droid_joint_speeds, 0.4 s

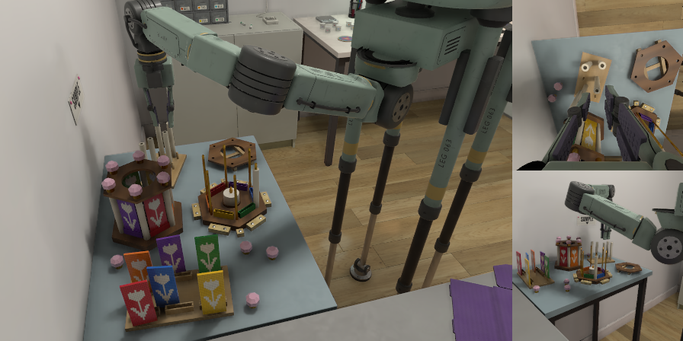R joints -2 111 85 93 69 95 28, 577 -383 162, 0 1 -100, -86 52 0, 24. Torso joints 619. Base. Camera 958 420 617, -53 -61 -59, -76 66 -1

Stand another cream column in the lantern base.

[0.01, -0.03, 0.03, 0.01, 0.03, -0.03, -0.01, 0.80, 0.000, 0.000, 0.000, 0.000]
